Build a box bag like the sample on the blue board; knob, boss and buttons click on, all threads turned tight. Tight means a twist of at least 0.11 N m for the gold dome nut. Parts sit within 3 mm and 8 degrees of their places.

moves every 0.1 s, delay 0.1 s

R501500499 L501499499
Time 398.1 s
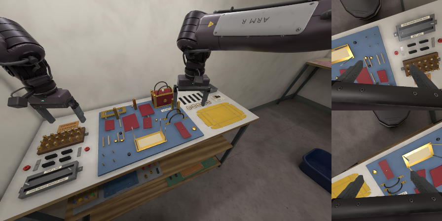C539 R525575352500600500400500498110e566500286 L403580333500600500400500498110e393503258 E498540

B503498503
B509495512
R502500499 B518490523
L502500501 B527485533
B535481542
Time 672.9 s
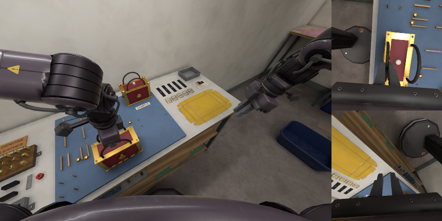C549 R573594327466594503491500400017e624530256 L450598296484598492448499585007e396504274 E500550

L498502500500499500500
L499502500500498500500
L499502499500498500500
L500503498
L500502498500500500500
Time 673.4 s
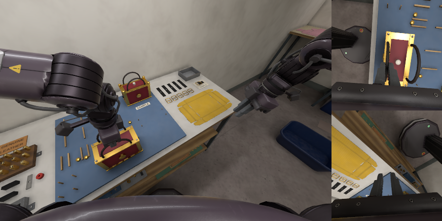C549 R573594327466594503491500400017e624530256 L450598296485598492447499585007e396504275 E500550

L500502498500502499500
L499502498500503499500
L500502497500501500500
L499502497500498500500
hold
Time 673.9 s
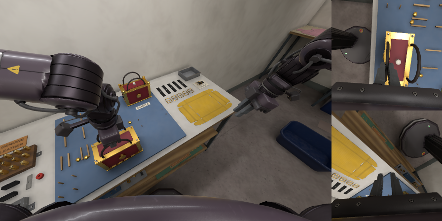C549 R573594327466594503491500400017e624530256 L451598296484598493448498585007e396504275 E500550

L498503498500498499500
L497502498500499500500
L496502498500501500500
L496503499500502500500
L497503499500502500500
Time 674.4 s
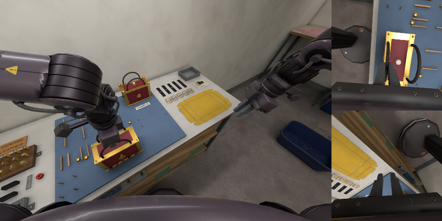C549 R573594327466594503491500400017e624530256 L450598296485599492447498585007e395504274 E500550

L497502499
L498502500500499500500
L498503500
L498503500500499500500
L500503500500498500500
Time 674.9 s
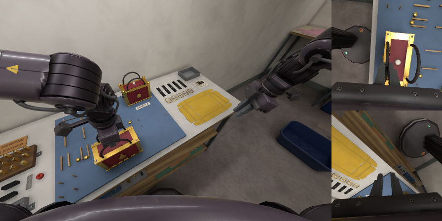C549 R573594327466594503491500400017e624530256 L450598296485599492447499585007e395504274 E500550

L501502499500499500500
L501502499500502500500
L501502499500503500500
L501502498
L501502497500499500500
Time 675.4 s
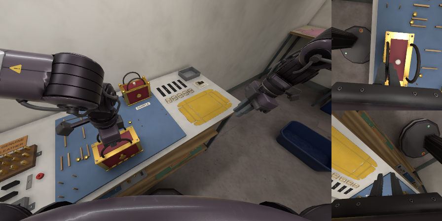C549 R573594327466594503491500400017e624530256 L451598296484598492448498585007e396504275 E500550

L502502497500497499500
hold
L500503498500501499500
L500502498
L500502497500502499500
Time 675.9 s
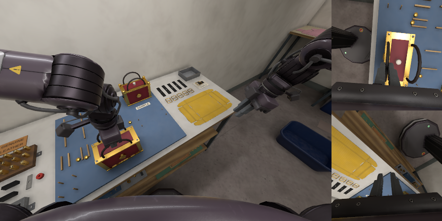C549 R573594327466594503491500400017e624530256 L451599296484598492447498585007e397504275 E500550

L499502497
L497502498
L497503498499499500500
L497502497500498500500
L496502497500498500500
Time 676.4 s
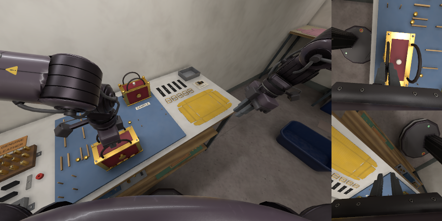C549 R573594327466594503491500400017e624530256 L451599295485599492447499585007e395505274 E500550

L495503499
L496503499500501500500
L496502498500503500500
L496502498
L495503499500500500500
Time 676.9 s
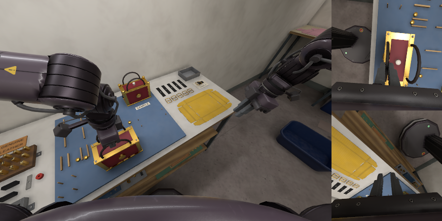C549 R573594327466594503491500400017e624530256 L450599296485599492448499585007e394505274 E500550

L496503499500499501500
L496503499500498501500
hold
L497503498
L498503499500501500500
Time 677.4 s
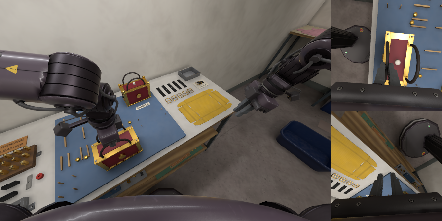C549 R573594327466594503491500400017e624530256 L450599296485599492447499585007e394505274 E500550

L499503499500503500500
hold
hold
L499500499500500500500
hold
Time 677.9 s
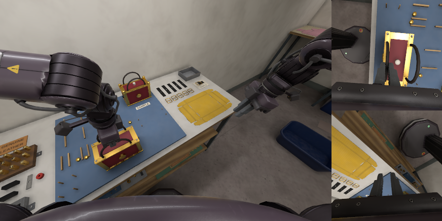C549 R573594327466594503491500400017e624530256 L450599296485599493448499586007e395505275 E500550

hold
hold
L499500499500500500515
hold
hold
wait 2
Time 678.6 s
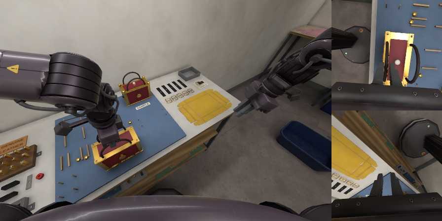C549 R573594327466594503491500400017e624530255 L450599296485599492448499586022e395505275 E500550

hold
hold
hold
hold
hold
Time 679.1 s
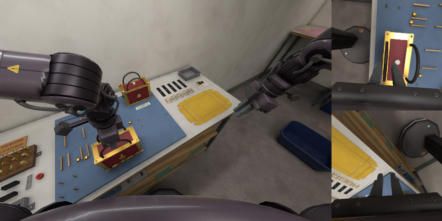C549 R573594327466594503491500400017e624530255 L450599296485599492448499586022e395505275 E500550

hold
hold
hold
hold
hold
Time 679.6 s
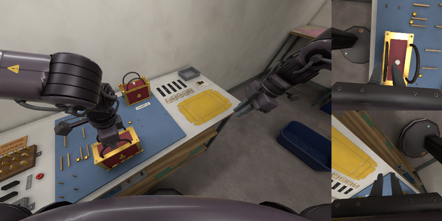C549 R573594327466594503491500400017e624530255 L450599296485599492448499586022e395505275 E500550

hold
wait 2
L500495499
L502489500500499500506e505491495
L502483505501497500500e506489493
L502480513502494499500e504492495
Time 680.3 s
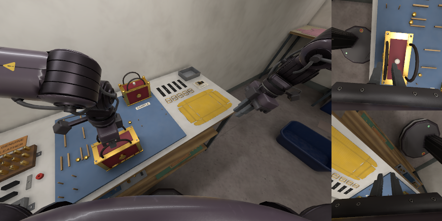C549 R573594327466594503491500400017e624530255 L451596296485599492448499585022e396503273 E500550

L499488529503487497500e503496499
L494499545505481496500e503502506
L492506554506478495500e502508513
L492511555505478494500e502512517
L493516548504481495500e503513519
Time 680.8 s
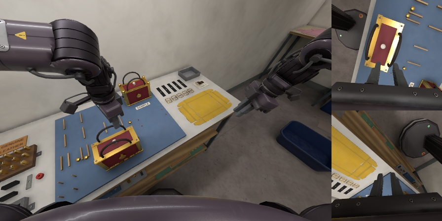C549 R573594327466594503491500400017e624530256 L450592316493600496426497568028e397503274 E500550

L494522540504485496500e504514520
L495529530503490497500e504518521
L496535523502495499500e503523522
L497539518e501530524
L497540516e502529522
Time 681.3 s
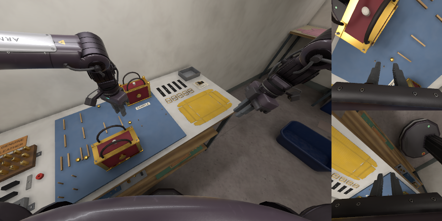C549 R573594327466594503491500400017e624530255 L447606337499600499412500547028e399512285 E500550

L497539515e503529519
L497537513e504528517
L497531511e504525514
L498525509e503522511
L499517505e503516508
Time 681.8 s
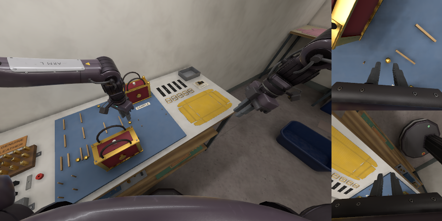C550 R573594327466594503491500400017e624530255 L446628346499600500412499547028e400529295 E500550

L499509503
L499503501
hold
hold
hold
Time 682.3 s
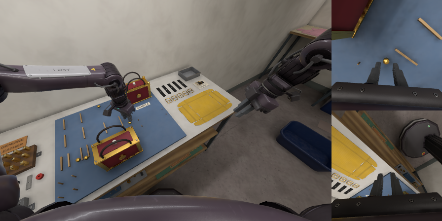C550 R573594327466594503491500400017e624530255 L445632347499600500412499547028e401532296 E500550

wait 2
L500502499
L500505499
L500509499500500499500
L500513499
L499515500
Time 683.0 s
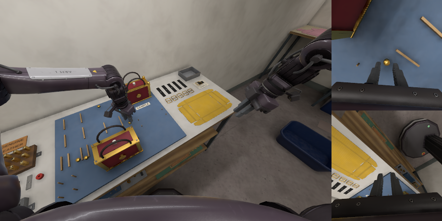C550 R573594327466594503491500400017e624530255 L446636347500600500412500547028e401534297 E500550

L500514500
L500511499
L500506499
L500502499
hold
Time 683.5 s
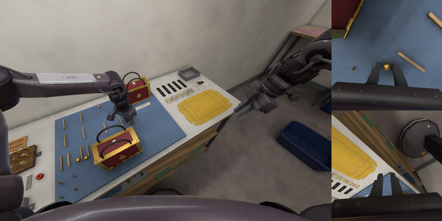C550 R573594327466594503491500400017e624530255 L446642348500600500412500548028e402537298 E500550

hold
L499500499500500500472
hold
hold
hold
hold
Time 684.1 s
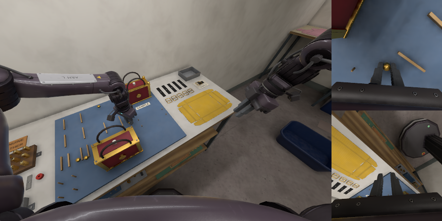C550 R573594327466594503491500400017e624530255 L446642348500600500412500548017e402537298 E500550

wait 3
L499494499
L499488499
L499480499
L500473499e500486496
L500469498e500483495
